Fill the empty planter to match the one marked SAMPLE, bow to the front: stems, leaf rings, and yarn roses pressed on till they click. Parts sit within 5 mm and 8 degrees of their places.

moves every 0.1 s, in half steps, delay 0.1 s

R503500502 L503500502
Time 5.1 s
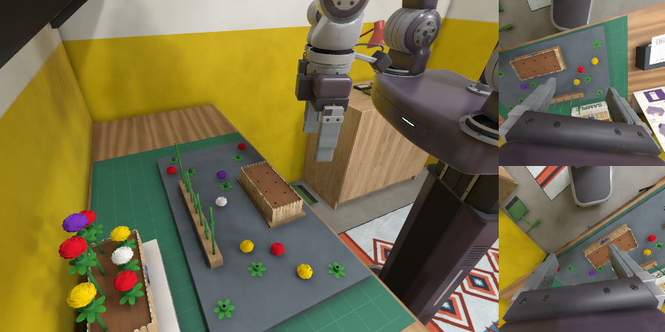C535 R543575433501600500500500400094e577456439 L527563354499600500501500400094e576454351

B502497504
B507488516
B514476532
B522465547
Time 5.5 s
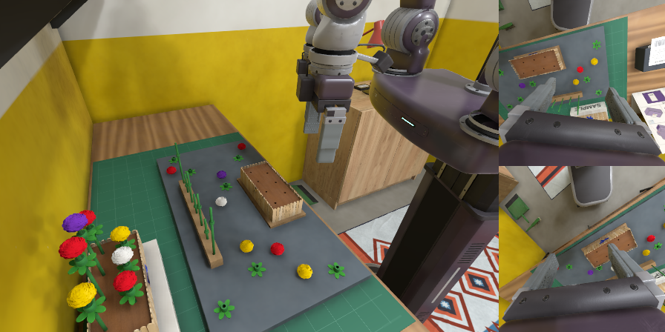C535 R540574432501600501505501400094e572456442 L527563353499600501505501400094e575454354

B528456558
B533449567
B535446572
B535447573
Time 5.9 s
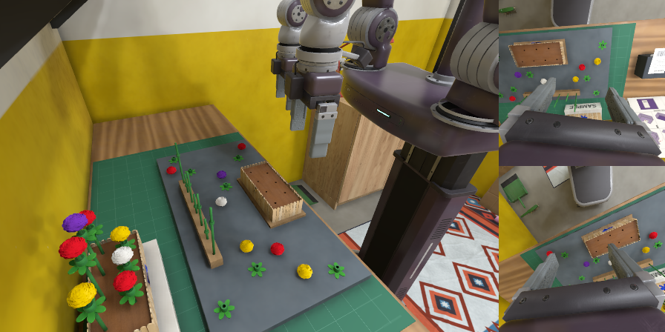C535 R519575438501600500523500403094e550456451 L522563357499600500524500403094e570454366

B533450568
B529456560
B523464549
B516474535
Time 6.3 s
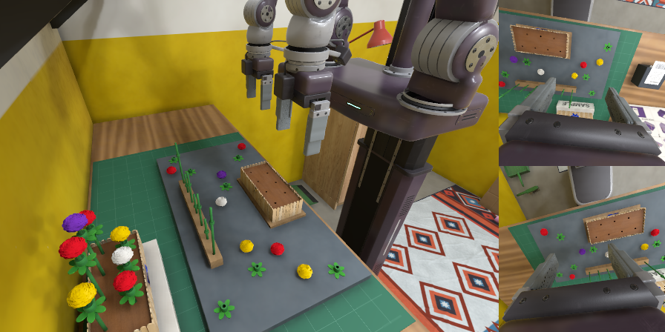C535 R501575438501600500540500408094e530456455 L518563359499600500540500409094e564454375

B508485519
hold
hold
hold
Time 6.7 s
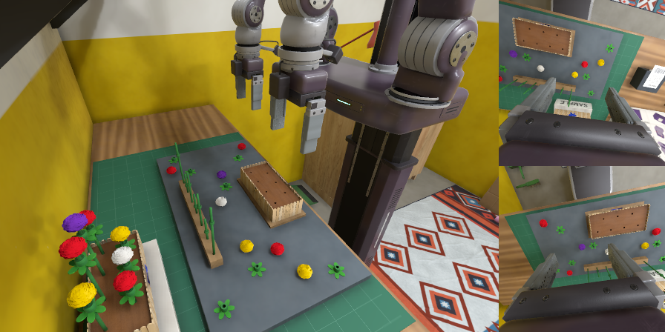C535 R498575436501600501543500410094e525456455 L517563358499600500544501410094e561454376

hold
hold
hold
hold
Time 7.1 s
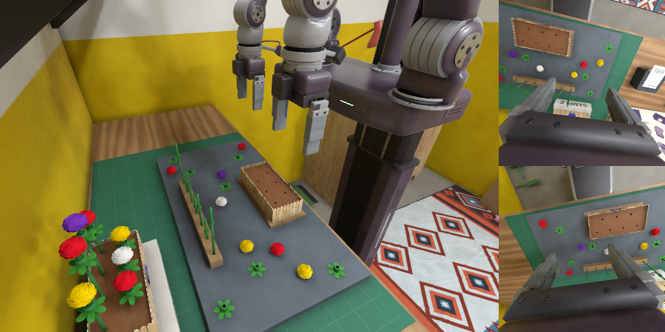C535 R498575437501600501543500410094e525456455 L517563359499600500544500410094e561454376

L503498499
hold
hold
R492498512 L486506507500500500460
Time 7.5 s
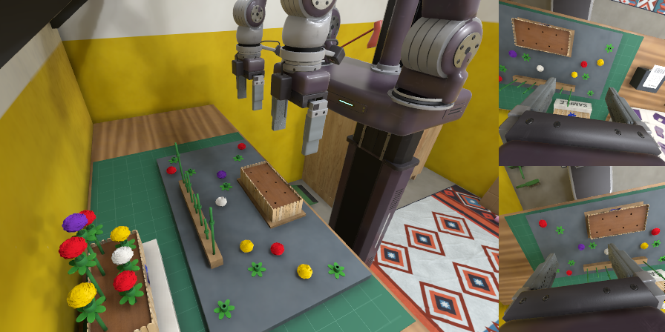C535 R498575436501600501543500410094e525456455 L517563358499600500544500410094e561454376

R482500524 L467514514500500500460
R468500541 L444526523500500500460
R460500555499502502500 L425534530500500500464
R452498562 L416538534
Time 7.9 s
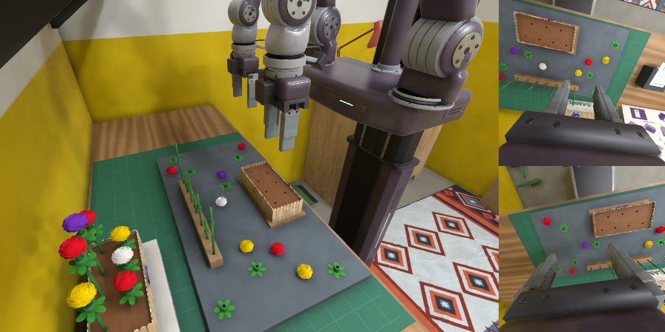C535 R492575444501600500543499410094e522456459 L506568362500600500544500410018e551459376

R455498562 L413540534
R466498549 L413540534
R478498534 L413540534501502503500
R489498517 L414542533
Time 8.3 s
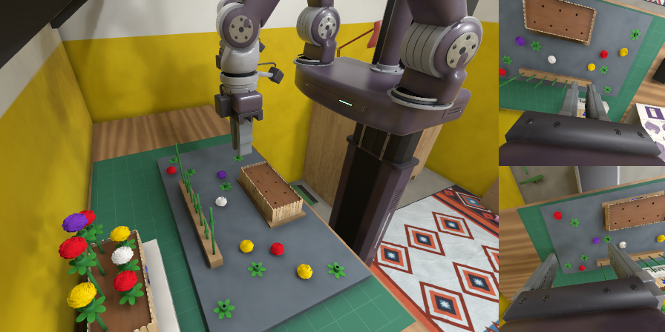C535 R484575454501600499542499409094e518457464 L488577370501600500543500410018e536470378

L414546533
L418552530
L424560529
L433570526
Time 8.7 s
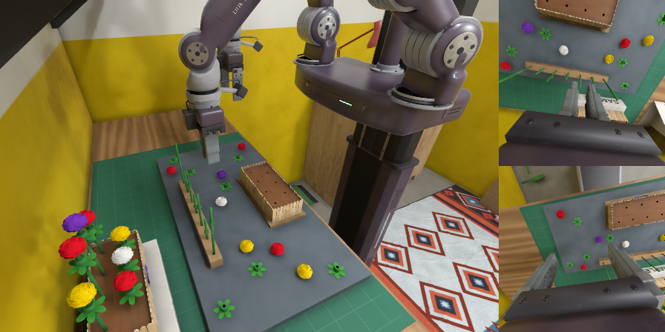C535 R483575455500600500542500409094e518457464 L471588376501600500543500410018e523486381

L441578524499502502500
L456586517
L469588511
L484572506
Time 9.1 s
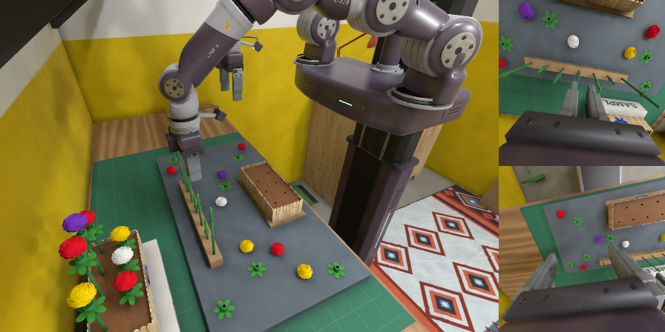C535 R483575455500600500542500409094e518457464 L461606380502600500542499409018e515505383

L494550501
L501524498
hold
L503498499501500503500
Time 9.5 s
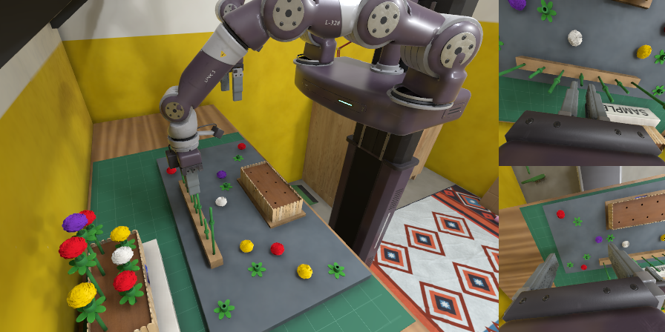C535 R483575455500600500542500409094e518457464 L460612380501600500542500409018e513511384

hold
hold
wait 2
R504498501
R506498499 L503496499
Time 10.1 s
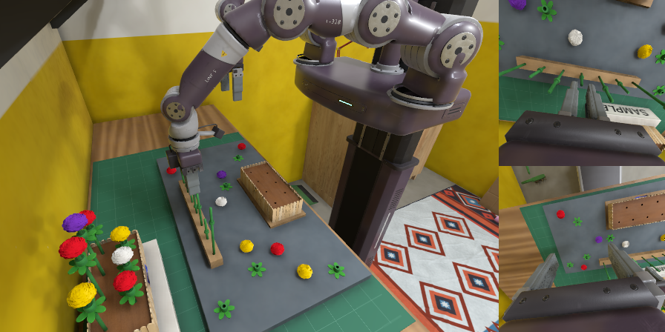C535 R483575455500600500542500409094e518457464 L460612381500600500542500409018e514511384

hold
hold
hold
L503512499
L503526499
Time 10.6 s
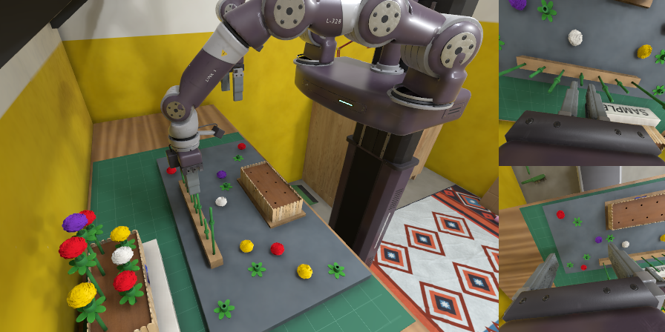C535 R484575455500600500542500409094e518457464 L460612380500600500542500409018e513511383

L503538499
L502544501
L502542501
L503532499
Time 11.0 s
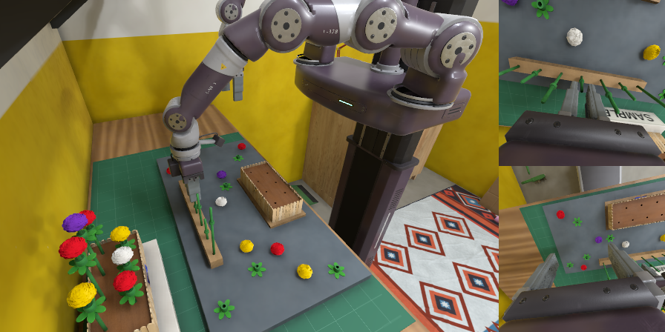C535 R484575454500600500542500409094e518457464 L460621381500600500542500409018e512519384

L503516499
hold
hold
hold
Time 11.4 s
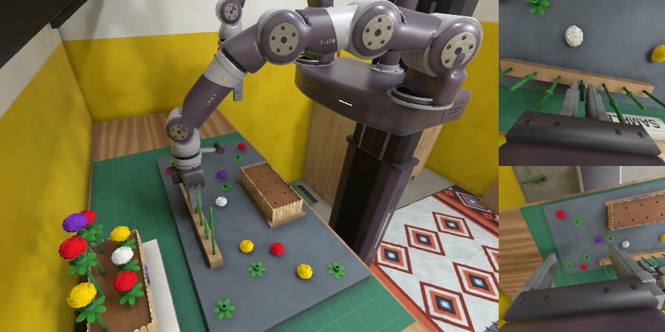C535 R484575455500600500542500409094e518457464 L460624381500600500542500409018e512521384

R503498499500502500460 L503498499500500500482
R503498499500502500460
R503498499499500502460
R503498499501500503463
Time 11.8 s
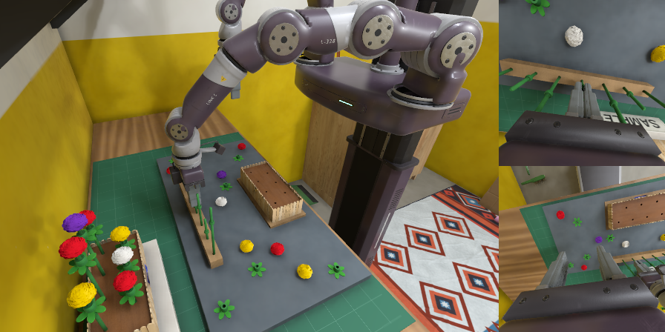C535 R484575454500600499542499409045e518457464 L460624381500600500542500409005e512521384

R504498501502500501500
hold
R497498491500496500500 L503488499
R486500474500490500500 L503468499
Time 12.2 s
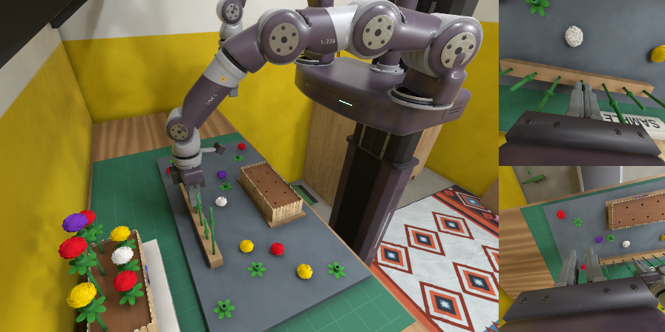C535 R483575454500600500542500409018e518457464 L460624381500600500542500409005e512521384

R472504451500482500500 L508440503
R456508428500472500500 L517416506
R447508413500466500500 L540412516
R441508407499464502500 L567424529
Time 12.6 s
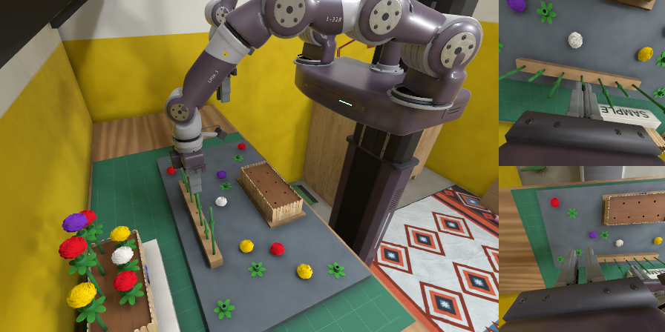C535 R474577441501600501558500419018e511462456 L463609382499600500542500409005e515504385

R442510405499464502500 L589446539501502498500
R442510405499464502500 L602464545
R442510405497464501500 L605480547
R440510406497462501500 L607490548
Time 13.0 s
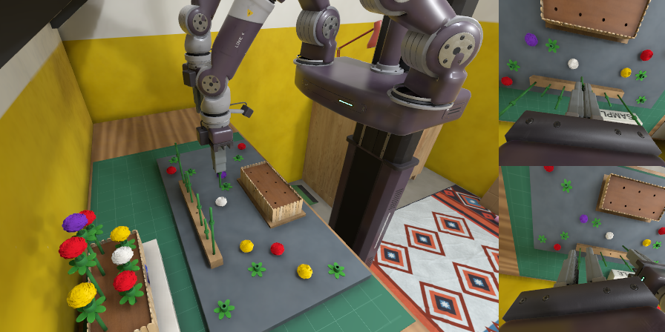C535 R462579421501600501577500436018e503471445 L482601391499600500542501409005e524487390

R444520414498462503500 L607496548
R453536426498462503500 L608500546
R465556444499462502500 L605508547
R477576461499462502500 L602520545
